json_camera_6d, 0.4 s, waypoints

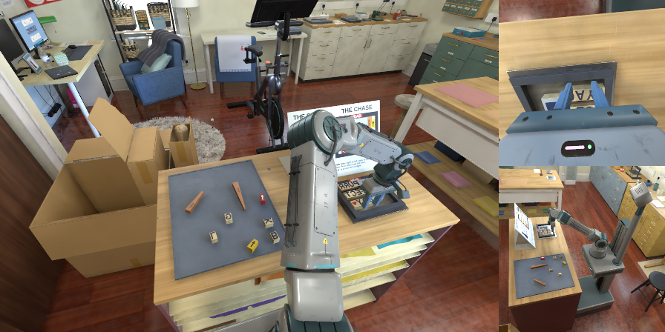R 439 136 853, 0 75 67, -96 18 -21, 36. Base. Camera 720, 0 -75 -67
{"arm": {"position": [0.439, 0.136, 0.853], "rotation": [0.271, 0.642, -0.718, -0.963, 0.177, -0.205], "gripper": 0.036}, "base": [0.000, 0.000, 0.000]}

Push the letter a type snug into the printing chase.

{"arm": {"position": [0.433, 0.144, 0.864], "rotation": [0.272, 0.638, -0.720, -0.962, 0.176, -0.208], "gripper": 0.036}, "base": [0.000, 0.000, 0.000]}
